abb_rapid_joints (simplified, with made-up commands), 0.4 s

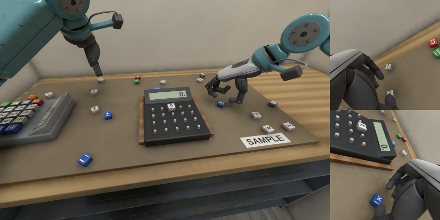R joints 138 50 -106 97 116 -57 -14, 606 -185 894, 0 0 -100, 55 83 0, 21, tips 16 22 106, 17 72 108, 6 44 74. L joints 114 29 -59 89 50 -115 68, 662 213 963, 0 0 -100, -88 -47 0, 21, tips 17 -22 107, 17 -72 107, 6 -44 74. Torso joints 85. Base. Head 0 40. Camera 264 0 1141, 76 0 -64, 0 -100 0
T_ROB_R: MoveAbsJ [138.1,50.4,-106.2,97.0,115.6,-56.7,-14.1], v10, fine, tool0;
T_ROB_R: g_MoveTo 21.1;
T_ROB_R: Set_thumb [16.3,21.8,106.3];
T_ROB_R: Set_index [16.8,72.0,107.5];
T_ROB_R: Set_middle [6.2,43.7,74.1];
T_ROB_L: MoveAbsJ [114.1,29.4,-58.6,89.1,50.5,-115.1,68.1], v10, fine, tool0;
T_ROB_L: g_MoveTo 21.1;
T_ROB_L: Set_thumb [16.7,-21.8,106.6];
T_ROB_L: Set_index [16.6,-72.2,107.4];
T_ROB_L: Set_middle [6.4,-43.6,74.5];
Set_torso [85.3];
Set_base [0.0,0.0,0.0];
Set_head [0.0,40.1];

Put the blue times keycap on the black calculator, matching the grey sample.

T_ROB_R: MoveAbsJ [137.5,50.4,-106.4,97.2,115.0,-55.8,-14.0], v10, fine, tool0;
T_ROB_R: g_MoveTo 16.0;
T_ROB_R: Set_thumb [17.3,26.8,106.3];
T_ROB_R: Set_index [17.8,67.0,107.5];
T_ROB_R: Set_middle [6.2,43.7,74.4];
T_ROB_L: MoveAbsJ [113.8,29.7,-58.5,89.1,50.6,-114.1,67.1], v10, fine, tool0;
T_ROB_L: g_MoveTo 21.6;
T_ROB_L: Set_thumb [16.7,-21.7,106.7];
T_ROB_L: Set_middle [6.4,-43.6,73.8];
Set_head [-0.1,40.1];
